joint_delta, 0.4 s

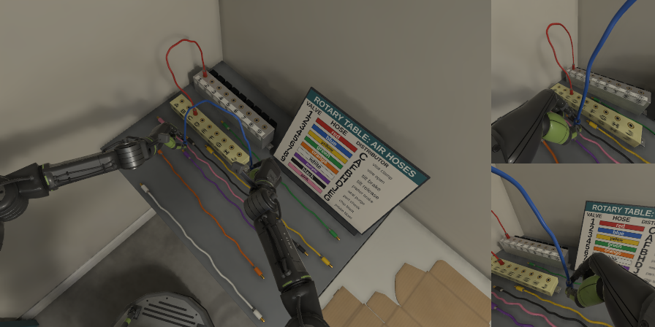R joints 103 50 -113 87 64 -37 97, 657 -254 178, 28 48 -83, 87 -50 0, 0, tips 15 37 124, 15 60 126, 7 45 63, -10 43 56, -22 42 51. L joints 92 12 -105 63 57 -43 107, 705 -9 145, 23 -51 -83, -92 -40 -1, 2, tips 15 -35 124, 16 -58 126, 7 -45 63, -10 -43 56, -22 -41 51. Torso joints 457. Base. Camera 287 -318 1034, 41 10 -91, 26 -97 1

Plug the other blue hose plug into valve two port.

R496493499486509505491499t501518493i503481493m500500500r500501499l500500500 L496492501482509505487498t502482494i503518493m500500500r500501500l501501501 B523493511
